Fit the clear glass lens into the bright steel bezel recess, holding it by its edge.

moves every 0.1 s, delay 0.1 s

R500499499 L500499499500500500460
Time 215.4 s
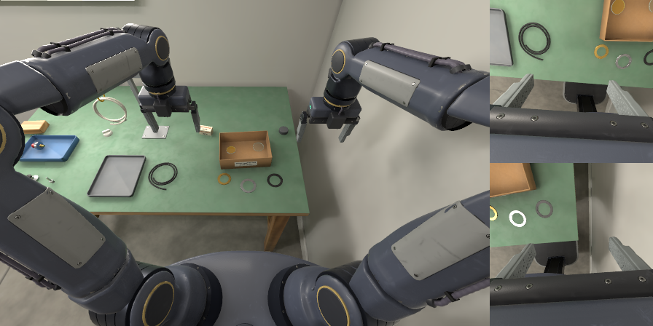C555 R554612348500600500600500498110e573535274 L452609356500600500600500498110e428537283

L507505503501502500460
L518513509504504499460
L529520515506508498500
L536524518508511497500
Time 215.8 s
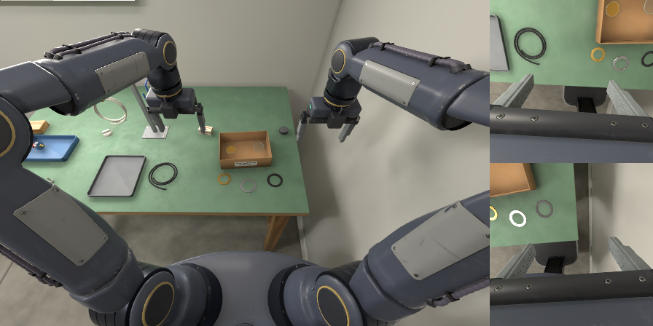C555 R554612348500600500600500498110e573535274 L457612359501600503600499494105e429537285

L538525519509512496460
L539526519510513496469
L538525519511514496500
L536524518511514496500
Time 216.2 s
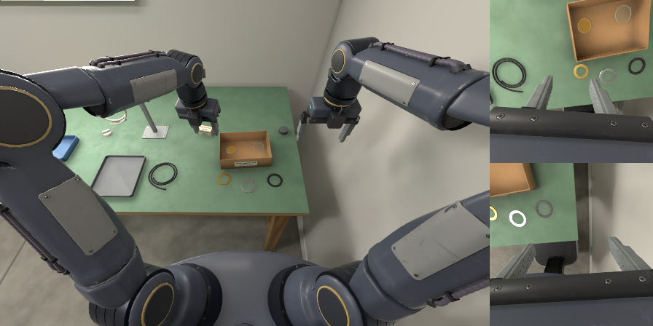C555 R554612348500600500600500498110e573535274 L473623367507599515597496476052e433539292

L536524518511514495500
L535525518511515495500
L535525518511515496500
L535526518511514496500
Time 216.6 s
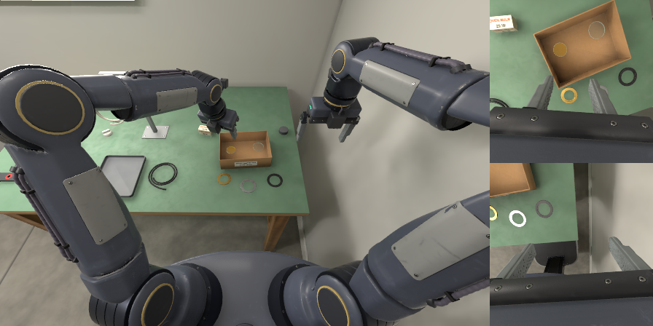C555 R554612348500600500600500498110e573535274 L488634375518595526590495456052e437543300

L536528519511513496500
L536530520511513496500
L533530519509511496500
L527527517507508497500
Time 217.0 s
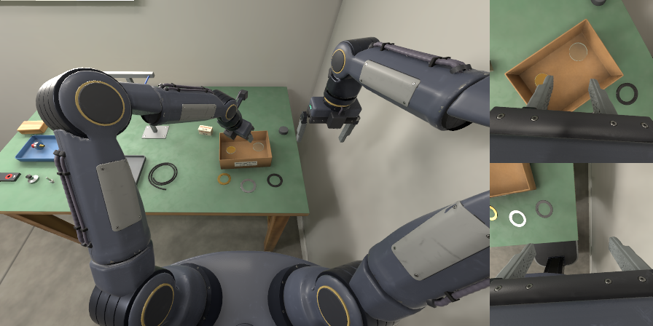C555 R554612348500600500600500498110e572535273 L503646382528589535579499439052e442550310

L522526515505506498500
L516522512
L509515508
L504506503
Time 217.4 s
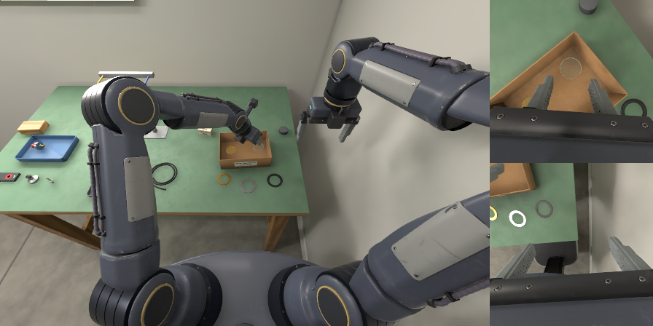C555 R554612348500600500600500498110e572535273 L511657388533587537575500434052e448559319

hold
hold
L499500499
hold
hold
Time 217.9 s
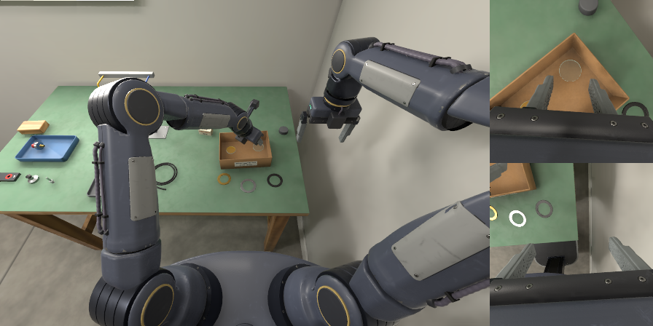C555 R554612348500600500600500498110e572535273 L512657389533586538575500434052e450560320

L499499498
hold
L499499499
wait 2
L503508503
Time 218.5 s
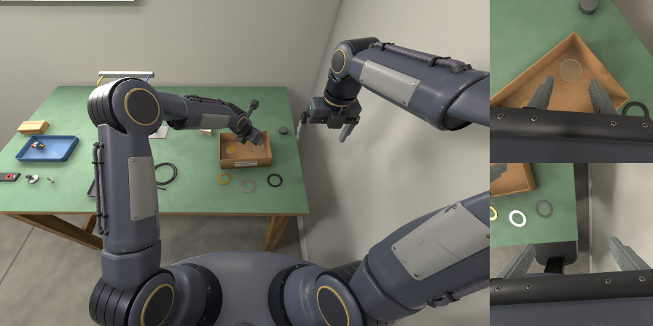C555 R554612348500600500600500498110e572535273 L511658389533587538575500434052e450560320

L506517507
L508524510
L508523510
L507521509
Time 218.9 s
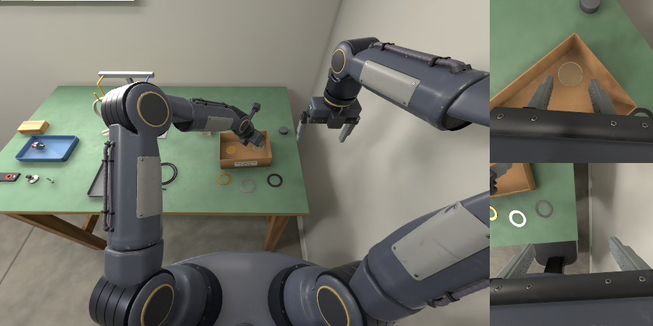C555 R554612348500600500600500498110e572535273 L514664391533587537575500434052e453565323

L506518508
L505515506
L504511504
L503507503
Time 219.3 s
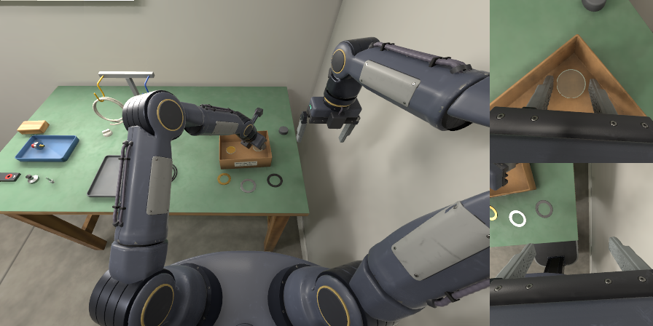C555 R554612348500600500600500498110e572535273 L517672395533587537575500434052e456572327

L502504501
hold
L500500499
hold
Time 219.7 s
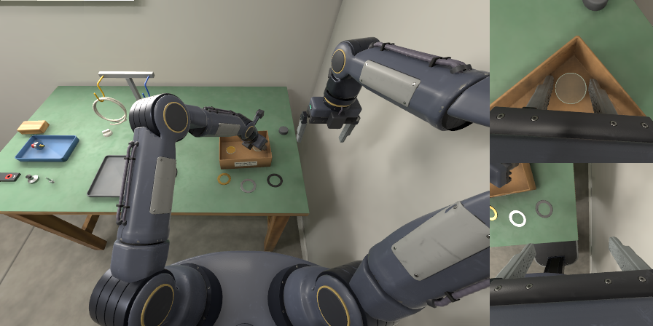C555 R554612347500600500600500498110e572535273 L518674396533587538575500434052e457574328

hold
hold
hold
hold
L500498499
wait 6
L499500499
hold
hold
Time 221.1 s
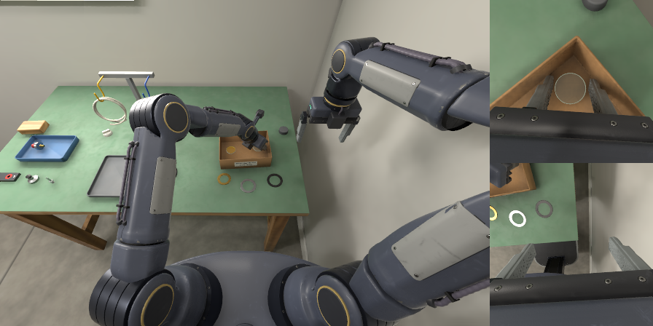C555 R554612348500600500600500498110e572535273 L518674396533587538575500434052e457574328

hold
L500499499500500500491
hold
hold
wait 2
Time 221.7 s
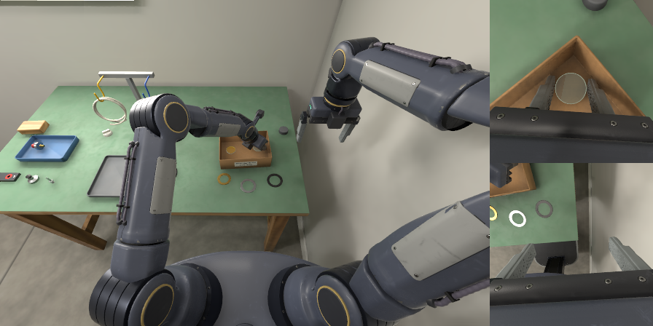C555 R554612348500600500600500498110e572535273 L518674396533587538575500434047e458574328

hold
L499499500500500500495
hold
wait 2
L497488495
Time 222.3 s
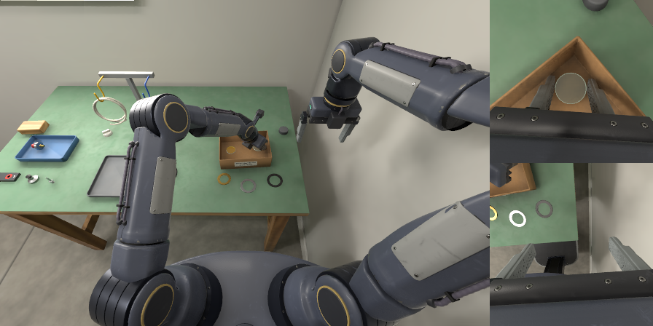C555 R554612348500600500600500498110e572535273 L518674396533587538575500434047e457574329

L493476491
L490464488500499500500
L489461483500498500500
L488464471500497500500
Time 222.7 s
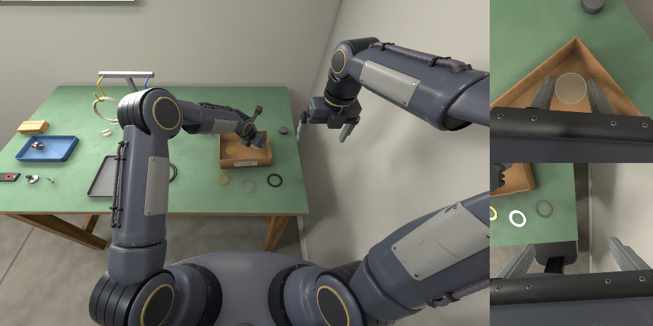C555 R554612347500600500600500498110e572535273 L515666393533587538576500434047e455567325

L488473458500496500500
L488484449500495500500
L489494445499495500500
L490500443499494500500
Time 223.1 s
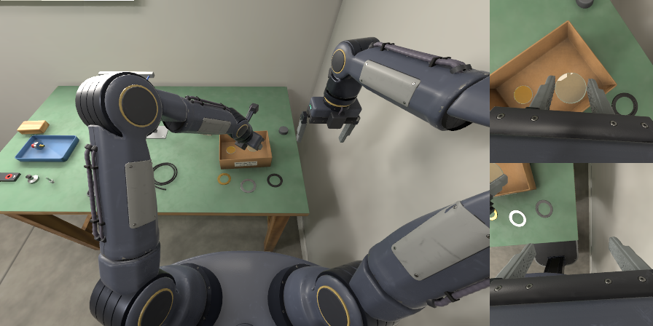C555 R554612348500600500600500498110e572535273 L510654378531586540579500439047e453551311

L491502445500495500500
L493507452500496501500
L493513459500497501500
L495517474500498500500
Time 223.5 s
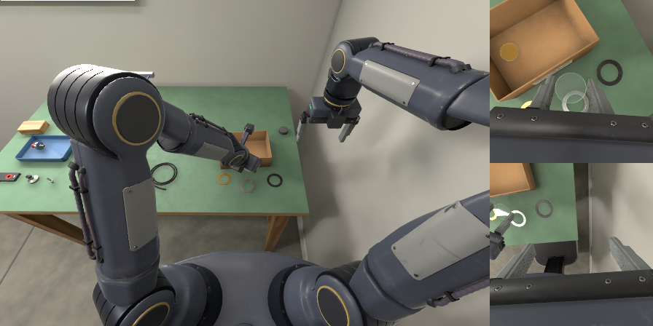C555 R554612348500600500600500498110e572535274 L507655358529586542583500444047e462541296

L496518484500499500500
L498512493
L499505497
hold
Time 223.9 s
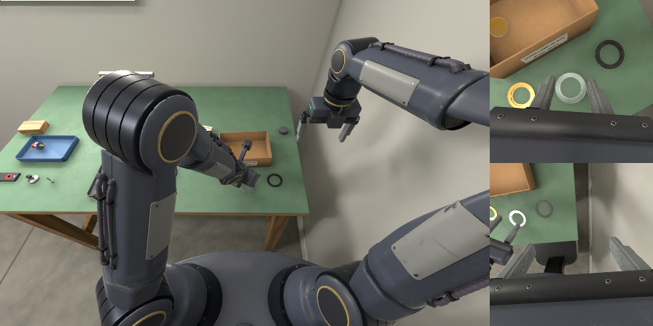C555 R554612348500600500600500498110e572535274 L505662349527587542584500446047e472542293

hold
L501512499496500503500
L501524500491500505500
L501528500490500505500
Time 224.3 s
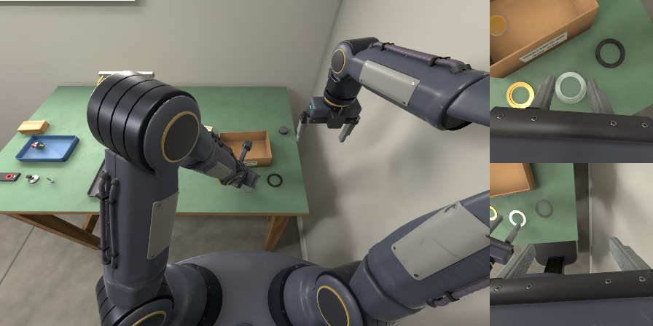C555 R554612348500600500600500498110e572535274 L505664349526588541584500446047e473543294

L500523500492500504500
L500515498496500503500
L499507498
L500503499
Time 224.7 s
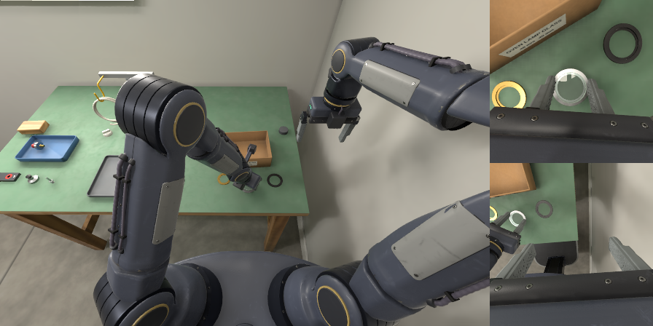C555 R554612348500600500600500498110e572535273 L505674349519593530584500446047e473549304

L499502500
L499501500
L499501499
hold
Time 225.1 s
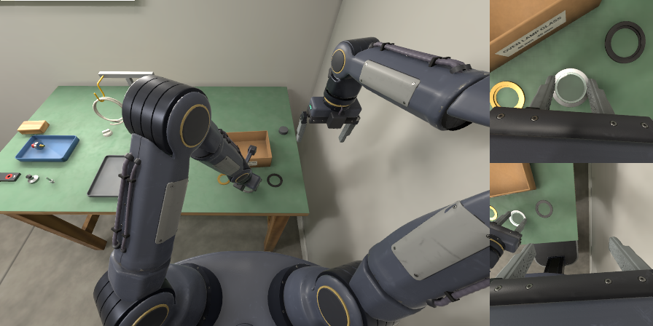C555 R554612348500600500600500498110e572535274 L505675349519593531584500446047e474550304

hold
hold
L500500499500500500510
L500499499500500500511
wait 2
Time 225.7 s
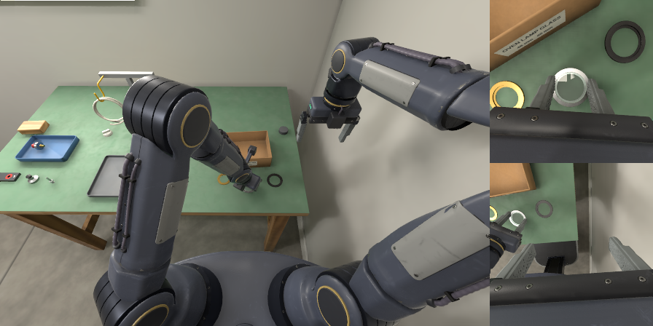C555 R554612348500600500600500498110e572535274 L505675349519593530584500446047e474550304

hold
L499497499
L499488499499500500500
L498477498498500501500
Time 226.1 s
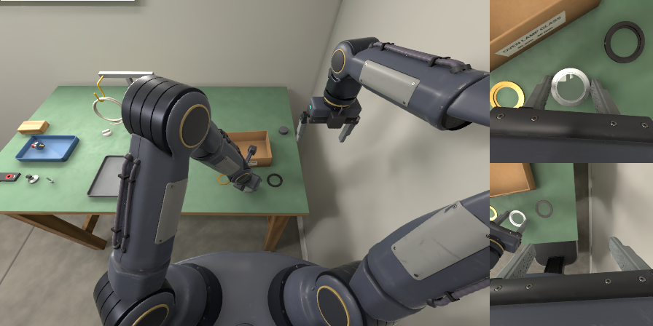C555 R554612348500600500600500498110e572535274 L505675349519593530584500446058e474549304

L497467496494500504500e461487496
L496461494490500506500
L495459494489500506500
L496463492491500506500
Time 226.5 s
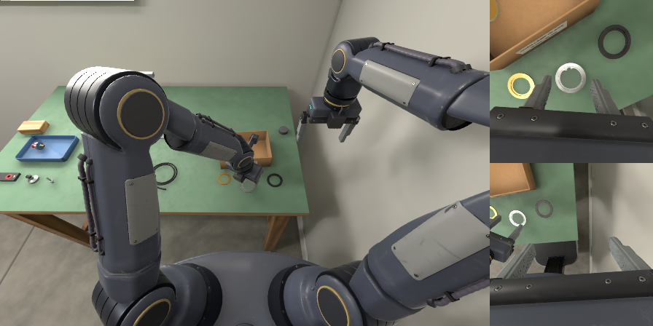C555 R554612348500600500600500498110e572535274 L504661347514597521584500446058e460544302

L498478494494500504500
hold
L499500499
hold
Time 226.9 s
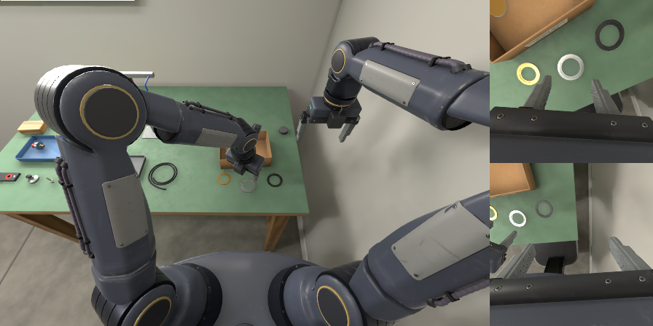C555 R554612348500600500600500498110e572535274 L503653346509599514584500446058e454542300

hold
L500499499
hold
hold
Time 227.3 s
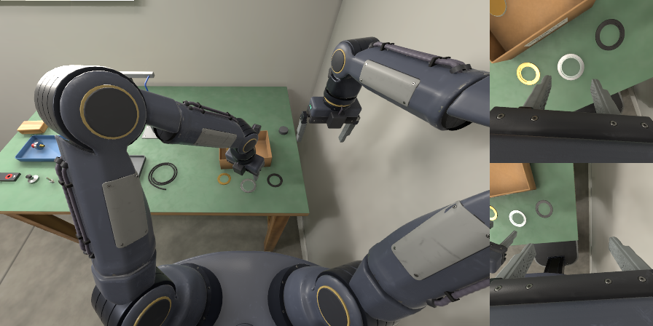C555 R554612348500600500600500498110e572535274 L503653346509599514584500446058e454542300

hold
hold
hold
hold
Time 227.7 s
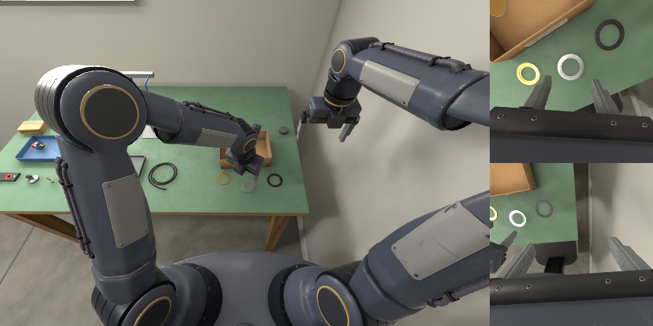C555 R554612348500600500600500498110e572535274 L503653346509599514584500446058e454542300

done
